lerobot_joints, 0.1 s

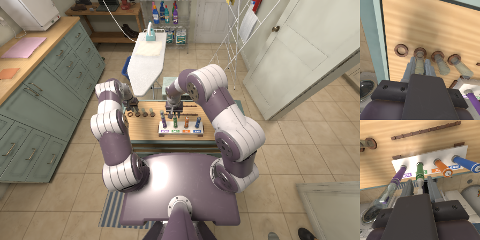R joints -32 27 29 86 0 37 32, 416 35 204, 0 1 -100, 0 -100 -1, 39. L joints 19 62 20 56 0 42 -19, 543 353 81, -1 0 -100, 0 -100 0, 25. Torso joints 849. Base. Head 0 60. Camera 11 3 858, 49 0 -87, 0 -100 0
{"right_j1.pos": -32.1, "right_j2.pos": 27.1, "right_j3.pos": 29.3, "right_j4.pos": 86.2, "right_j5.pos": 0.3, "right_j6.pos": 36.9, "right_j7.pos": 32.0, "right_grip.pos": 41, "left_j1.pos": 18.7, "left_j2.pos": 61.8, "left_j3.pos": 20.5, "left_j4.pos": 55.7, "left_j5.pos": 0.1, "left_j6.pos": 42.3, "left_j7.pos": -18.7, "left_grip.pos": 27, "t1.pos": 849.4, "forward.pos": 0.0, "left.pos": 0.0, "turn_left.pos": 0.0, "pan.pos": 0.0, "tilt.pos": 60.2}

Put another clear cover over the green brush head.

{"right_j1.pos": -32.0, "right_j2.pos": 23.5, "right_j3.pos": 27.3, "right_j4.pos": 87.3, "right_j5.pos": 0.3, "right_j6.pos": 41.7, "right_j7.pos": 31.9, "right_grip.pos": 41, "left_j1.pos": 17.6, "left_j2.pos": 54.9, "left_j3.pos": 21.5, "left_j4.pos": 60.5, "left_j5.pos": 0.0, "left_j6.pos": 43.5, "left_j7.pos": -17.6, "left_grip.pos": 21, "t1.pos": 849.5, "forward.pos": 0.1, "left.pos": -0.1, "turn_left.pos": 0.0, "pan.pos": 0.1, "tilt.pos": 60.2}
